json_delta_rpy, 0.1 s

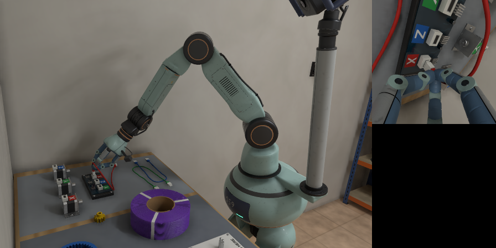R 499 -294 61, 65 -12 -75, 74 -12 66, 0, tips 0 -6 145, 6 3 148, -5 5 147. Base. Camera 727 717 552, -50 -82 -29, -86 51 6

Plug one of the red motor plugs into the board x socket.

{"arm": {"position": {"x": -0.7, "y": 0.1, "z": -1.2}, "grip": 0.11}}
